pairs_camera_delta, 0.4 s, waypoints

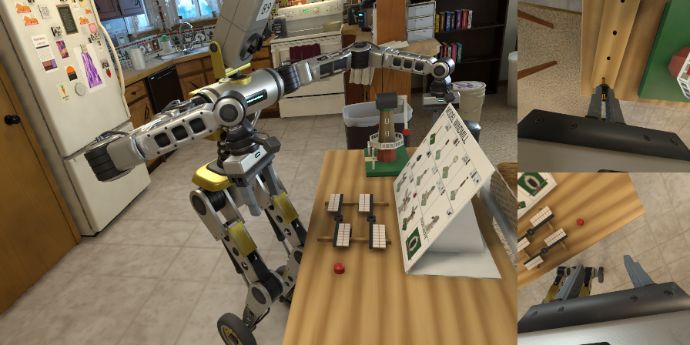R 13 58 782, 32 87 38, -52 49 -70, 70. L 639 -159 1294, 16 88 44, -93 -2 37, 9. Base. Camera 624, -16 -89 -43

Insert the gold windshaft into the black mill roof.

R: position x=+0 y=+0 z=+0 rotation rx=-0.1 ry=+0.1 rz=-0.1 | L: position x=-1 y=-4 z=-2 rotation rx=-0.4 ry=+0.0 rz=+0.1 grip=-9 | base forward=+0 left=+0 turn_left=+0.0
